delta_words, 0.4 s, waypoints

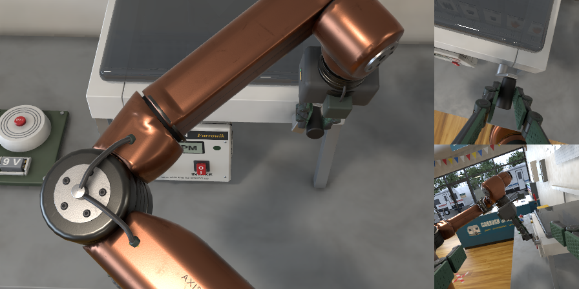R 470 527 551, -99 7 -9, -9 2 100, 138. L 149 697 578, -3 95 33, 100 4 -4, 26. Camera 1010, -1 80 60, 100 1 0

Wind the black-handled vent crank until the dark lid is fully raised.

R right 4 tipaway 0 L right 30 down 90 tipaway 1 tipright 1 close 7
